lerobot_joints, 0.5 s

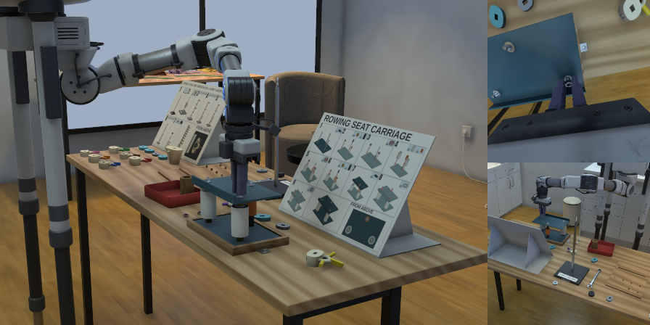R joints 21 106 103 96 75 77 -113, 443 -490 144, 0 1 -100, -2 -100 -1, 13. Torso joints 592. Base. Camera -299 -1731 539, 51 83 -23, 85 -52 0
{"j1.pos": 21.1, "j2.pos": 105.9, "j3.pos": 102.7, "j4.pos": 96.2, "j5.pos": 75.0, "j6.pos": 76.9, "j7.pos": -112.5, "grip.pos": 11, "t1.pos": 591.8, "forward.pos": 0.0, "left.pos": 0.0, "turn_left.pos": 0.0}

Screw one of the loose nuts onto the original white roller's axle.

{"j1.pos": 21.0, "j2.pos": 106.0, "j3.pos": 102.5, "j4.pos": 96.2, "j5.pos": 74.7, "j6.pos": 77.0, "j7.pos": -112.4, "grip.pos": 6, "t1.pos": 591.5, "forward.pos": 0.1, "left.pos": -0.1, "turn_left.pos": 0.0}
